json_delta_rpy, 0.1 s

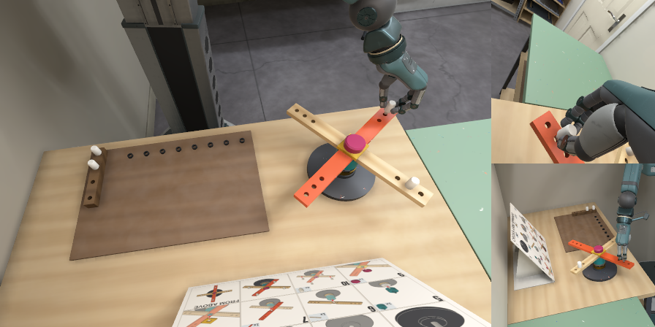R 315 667 141, 0 0 -100, 38 92 0, 10, tips 15 34 124, 24 59 125, 6 59 125. Base. Camera 774 392 605, -51 -9 -86, -9 99 -5

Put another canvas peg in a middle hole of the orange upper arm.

{"arm": {"position": {"x": -0.1, "y": 0.3, "z": -1.4}, "grip": 0.00}}
